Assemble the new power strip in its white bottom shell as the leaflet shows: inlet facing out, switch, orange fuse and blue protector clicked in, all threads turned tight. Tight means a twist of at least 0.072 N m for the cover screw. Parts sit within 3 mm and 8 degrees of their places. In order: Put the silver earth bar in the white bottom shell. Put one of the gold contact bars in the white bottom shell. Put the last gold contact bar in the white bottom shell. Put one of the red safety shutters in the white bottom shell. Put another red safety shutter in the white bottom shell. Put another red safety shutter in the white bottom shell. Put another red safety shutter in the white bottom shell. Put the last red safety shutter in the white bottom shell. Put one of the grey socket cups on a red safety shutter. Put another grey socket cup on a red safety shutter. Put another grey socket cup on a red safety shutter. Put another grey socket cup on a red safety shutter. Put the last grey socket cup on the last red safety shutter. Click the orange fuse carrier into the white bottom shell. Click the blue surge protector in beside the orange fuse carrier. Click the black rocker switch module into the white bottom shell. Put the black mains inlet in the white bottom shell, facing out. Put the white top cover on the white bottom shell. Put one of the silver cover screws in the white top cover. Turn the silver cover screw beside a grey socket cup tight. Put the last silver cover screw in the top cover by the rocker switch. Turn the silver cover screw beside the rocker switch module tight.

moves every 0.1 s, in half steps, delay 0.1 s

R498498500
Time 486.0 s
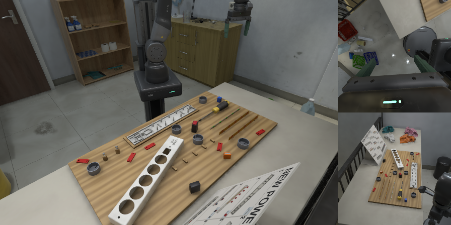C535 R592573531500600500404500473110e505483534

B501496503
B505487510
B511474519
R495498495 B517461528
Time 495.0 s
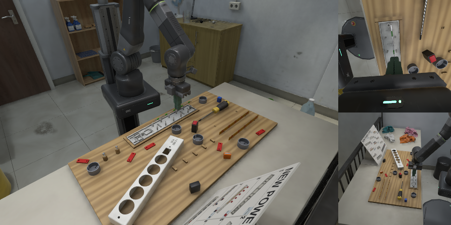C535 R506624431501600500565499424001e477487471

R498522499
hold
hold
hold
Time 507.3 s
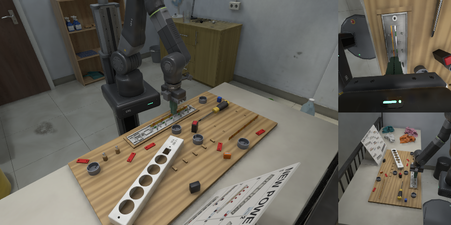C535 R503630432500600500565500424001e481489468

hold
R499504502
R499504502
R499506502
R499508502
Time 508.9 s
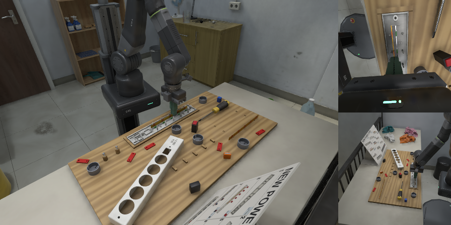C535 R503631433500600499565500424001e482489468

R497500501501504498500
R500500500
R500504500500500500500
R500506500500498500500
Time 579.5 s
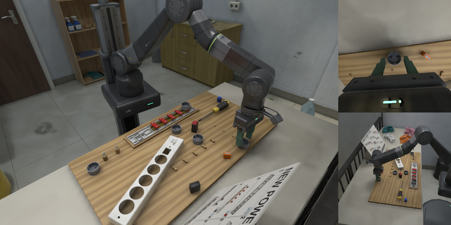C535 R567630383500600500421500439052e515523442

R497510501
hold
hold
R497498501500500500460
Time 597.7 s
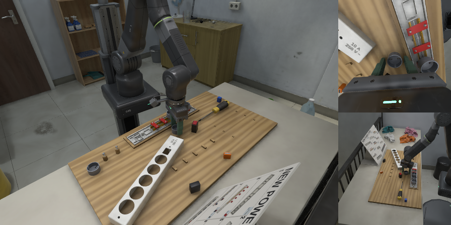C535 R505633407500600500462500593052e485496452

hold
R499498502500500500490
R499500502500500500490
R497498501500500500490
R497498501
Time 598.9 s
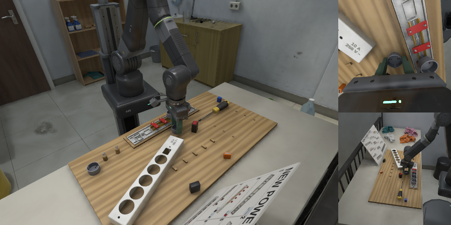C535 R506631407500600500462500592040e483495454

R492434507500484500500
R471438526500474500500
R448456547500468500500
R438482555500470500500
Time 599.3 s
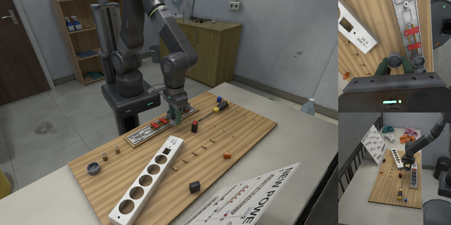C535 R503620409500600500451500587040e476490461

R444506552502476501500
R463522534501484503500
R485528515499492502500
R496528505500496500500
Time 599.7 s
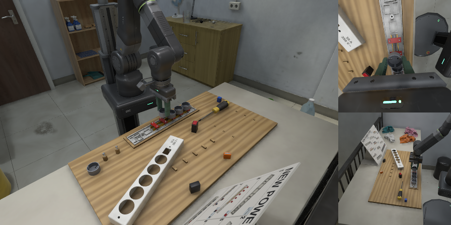C535 R492621419500600500436500577040e470486466

R499524502
R498514499
R500504500
hold
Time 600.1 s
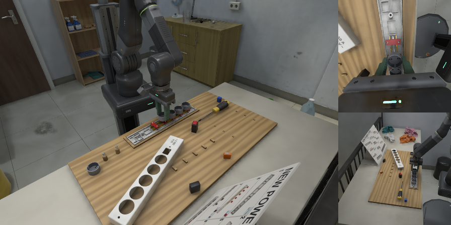C535 R491625419500600500435500576040e473488464

hold
hold
R499502502
R499504502
R499506502
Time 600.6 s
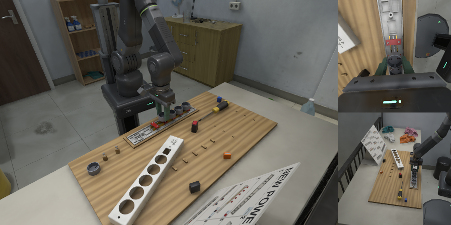C535 R492626420500600500435500576040e473488464

R499508502
R499506502
R498504499
R498502499
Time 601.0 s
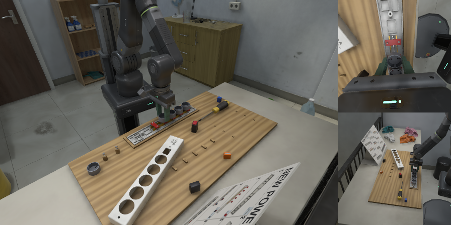C535 R492627420500600500435500576040e474488463

hold
R499500502
hold
hold
R499500502500500500510
R499500502500500500509
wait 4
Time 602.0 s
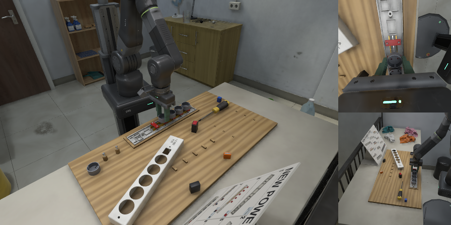C535 R492627420500600500435500576040e474488462

hold
hold
R498498499
hold
hold
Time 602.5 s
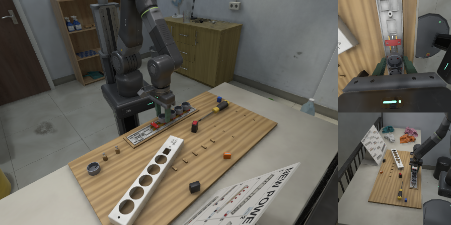C535 R491627420500600500435500576049e474488462

hold
R499484502
R498468499500502500500
R484460486500508500500
R468464468500516500503
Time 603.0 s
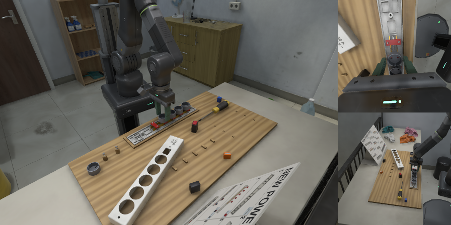C535 R491623419500600500436500577049e470486466

R449476447500520500500
R433488430500520500500
R425496423500524500500
R425498423500528500500
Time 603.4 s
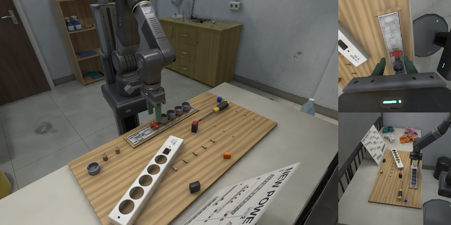C535 R481619409500600500446500584052e466486462

R425500423499532502500
R426500421499534502500
R425500423499536502500
R425500423497536501500
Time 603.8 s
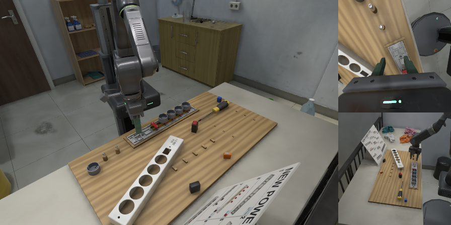C535 R465618392500600501467500594052e461489451

R425500423499534502500
R425500423499534502500
R425502423499530502500
R428506426498528499500
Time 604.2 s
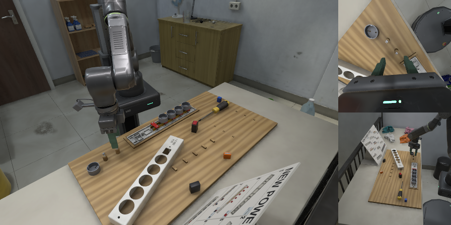C535 R447619373500600500495500600052e453496437

R435520434498526499500
R446534445499526502500
R466538467499518502500
R488532488499510502500
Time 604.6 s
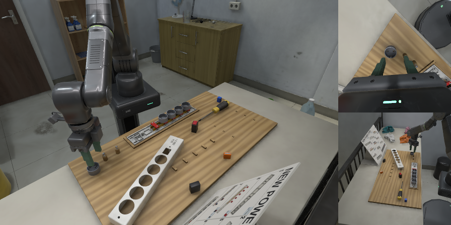C535 R434624359500600501514499599052e448504425

R499516502
hold
hold
hold
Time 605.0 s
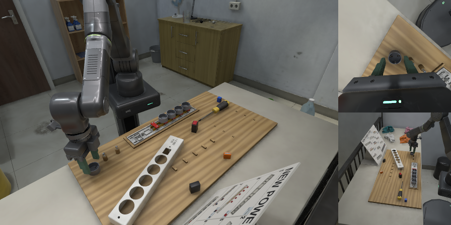C535 R433628358500600500517500599052e448505424

hold
hold
hold
R503498503
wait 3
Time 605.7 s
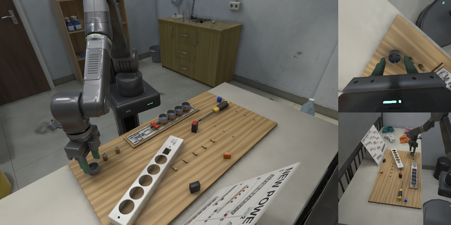C535 R434628359499600500517500599052e448505424

R499510502
R498520504
R501524503498498499500
R501518503
R501510503500500500500
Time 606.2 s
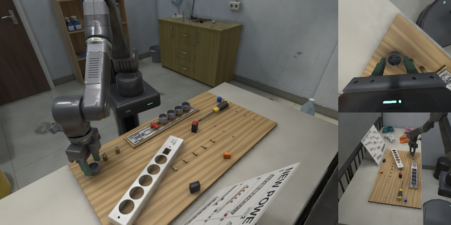C535 R434632359500600500516500599052e448507422

hold
hold
R501498503500500500460
R499498502500500500460
R499498502500500500460
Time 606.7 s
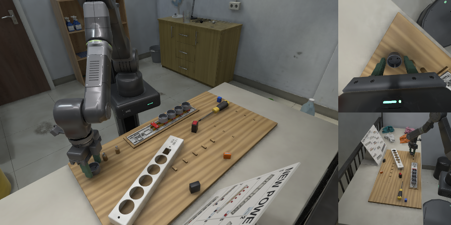C535 R434633359500600500516500599052e448507421

hold
hold
hold
hold
R501498503498500499460
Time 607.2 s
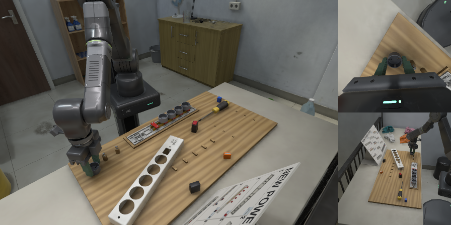C535 R433633359500600500516500599040e448507421

hold
hold
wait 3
R501486503
R501474503
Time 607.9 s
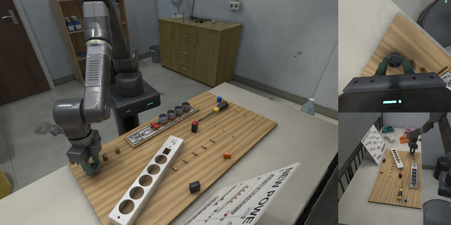C535 R434633359500600500516500599040e448507422

R501466503
R503464503500498500500
R513456515500490500500
R527454532500480500500
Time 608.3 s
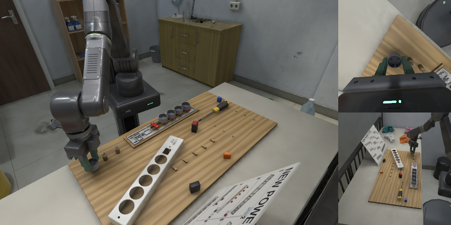C535 R434627359500600500516500599040e448504425

R548464554500474500500
R563478570502470501500
R571488580502468501500
R573496581500466500500
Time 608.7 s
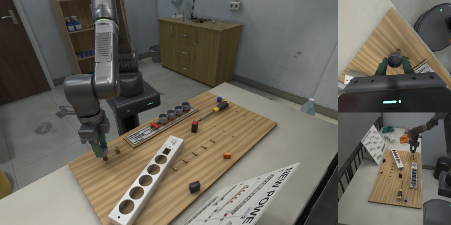C535 R443619369500600500498500600040e452497436

R571498580501464498500
R571498580501462498500
R571498580500462500500
R572500583500462500500
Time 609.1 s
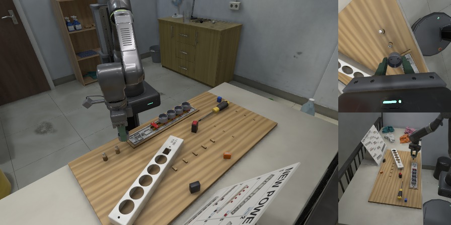C535 R461619388500600500468500595040e460490450

R573500581501466498500
R570502579501470498500
R566510573501472498500
R559518564501474498500
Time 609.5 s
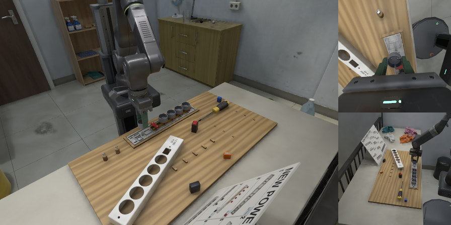C535 R476619405500600499445500584040e465487460

R537524541502482501500
R516526518500490500500
R505518504501494498500
R499506502
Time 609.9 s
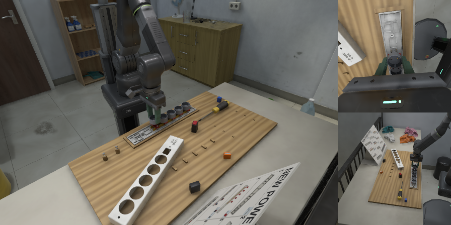C535 R483625412500600500436500577040e469488460

hold
hold
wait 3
R498500499
hold
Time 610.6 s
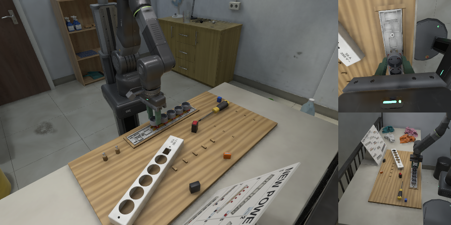C535 R483625412500600500435500576040e469488460

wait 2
R499500502
R500504500
R500508500
R500508500
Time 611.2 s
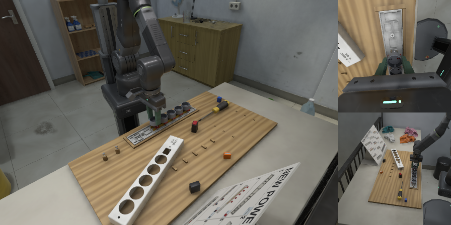C535 R483626412500600500435500576040e470489459

R497506501
R497504501
R498502499
hold
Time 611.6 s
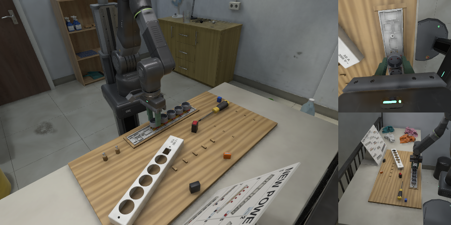C535 R483627412500600500435500576040e470489458

hold
R497500501
hold
R497500501499500502510
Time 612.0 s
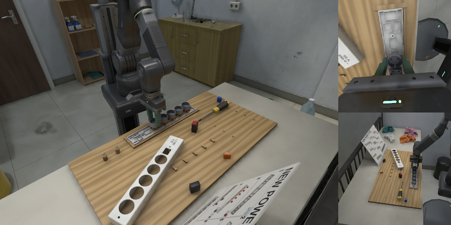C535 R483627412501600500435500576040e470489457

R500500500499500502509
hold
hold
R497500501
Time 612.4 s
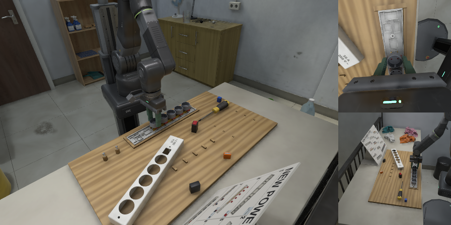C535 R483627412500600500435500576050e471489457

hold
R499498502
hold
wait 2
R499482502
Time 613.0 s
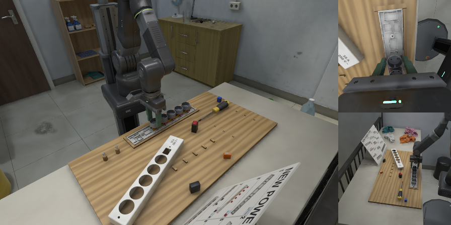C535 R482627412500600500435500576049e470489457

R503464499500502500500
R518456488500508500500
R539462476500516500473
R565476457500520500500
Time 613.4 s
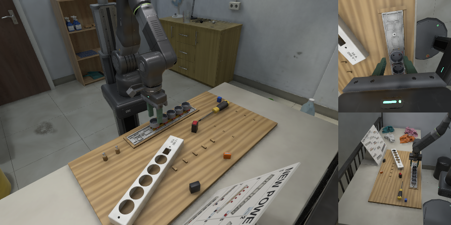C535 R487619409500600500440500580049e468487462

R586488444500522500500
R597496436500526500500
R598498437498532499500
R598500439499534497500
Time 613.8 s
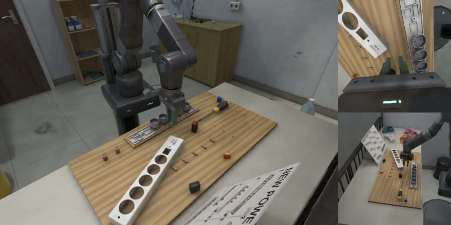C535 R506618396499600500457499590022e479493454

R598500439499536497500
R596500438498536499500
R596500438498536499500
R595500440498534499500
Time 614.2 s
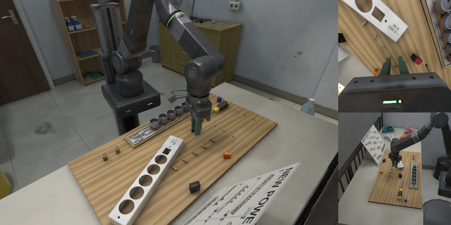C535 R528618382499600500483500598022e491502445

R595504440501530498500
R586520444501528498500
R572536451498528499500
R545540472498520499500
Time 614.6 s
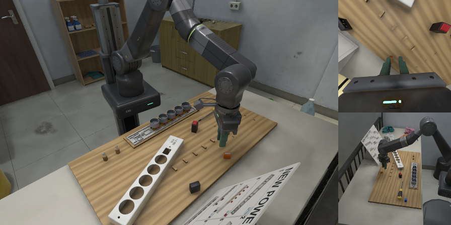C535 R545621371500600501502499600022e500513439

R517536490498510499500
R501520498499504497500
hold
hold
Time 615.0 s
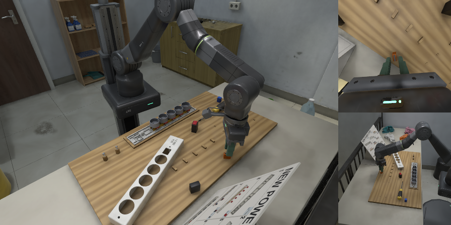C535 R549627369500600500510500600022e505520434

hold
R497510503
R497522503
R497526501
R497520501
